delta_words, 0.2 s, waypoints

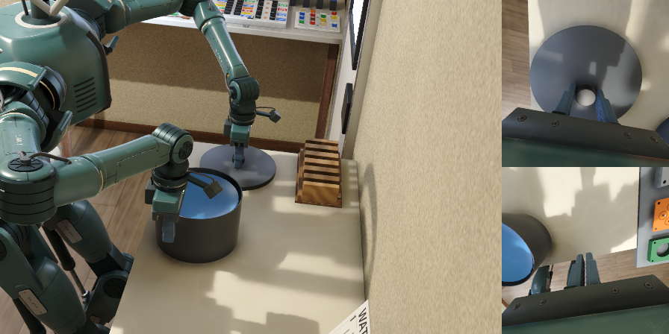R -86 897 1076, -1 100 0, -8 0 -100, 5. L 53 1052 1588, 0 100 0, -8 0 -100, 36. Base. Camera 1081, 5 56 83, 100 -8 0

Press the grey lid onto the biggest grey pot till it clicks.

R open 3 L down 1 tipaway 0 close 18 B500500500
